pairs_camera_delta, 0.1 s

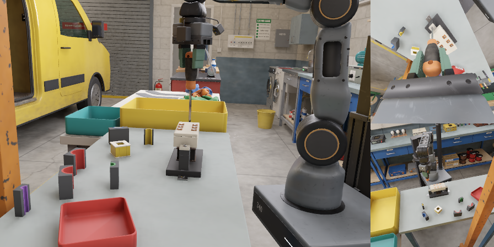R 17 -162 886, -3 97 22, 79 16 -59, 31. Base. Camera 298, 4 -97 -22

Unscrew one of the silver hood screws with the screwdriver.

position x=+0 y=+6 z=+1 rotation rx=+0.0 ry=-0.1 rz=+0.0 grip=-31 | base forward=+0 left=+0 turn_left=+0.0
